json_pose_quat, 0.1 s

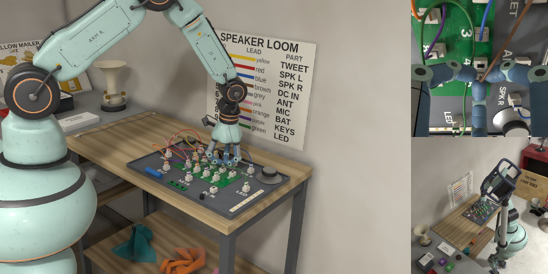R 461 -204 39, 1 9 -100, 87 -49 -4, 6, tips 0 -12 133, 11 9 134, -6 4 131. Base. Camera -412 -900 603, 69 61 -39, 67 -74 2
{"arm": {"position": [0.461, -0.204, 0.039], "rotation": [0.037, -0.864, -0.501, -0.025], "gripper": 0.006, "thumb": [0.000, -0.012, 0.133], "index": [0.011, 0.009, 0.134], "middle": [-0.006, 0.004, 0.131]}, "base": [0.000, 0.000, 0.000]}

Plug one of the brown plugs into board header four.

{"arm": {"position": [0.461, -0.207, 0.039], "rotation": [0.027, -0.875, -0.483, -0.016], "gripper": 0.000, "thumb": [0.000, -0.007, 0.130], "index": [0.005, 0.003, 0.130], "middle": [-0.005, 0.003, 0.130]}}
